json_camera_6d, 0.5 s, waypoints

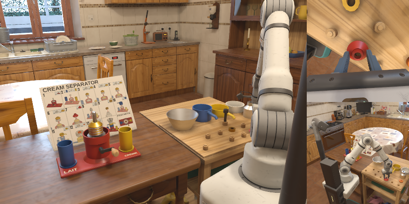R 498 116 1228, 2 94 33, 32 -32 89, 40. Base. Camera 582, -3 -94 -33
{"arm": {"position": [0.498, 0.116, 1.228], "rotation": [-0.948, -0.086, 0.307, 0.318, -0.324, 0.891], "gripper": 0.040}, "base": [0.000, 0.000, 0.000]}

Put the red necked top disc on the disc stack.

{"arm": {"position": [0.498, 0.116, 1.228], "rotation": [-0.950, -0.074, 0.302, 0.310, -0.318, 0.896], "gripper": 0.034}, "base": [0.001, 0.000, 0.000]}
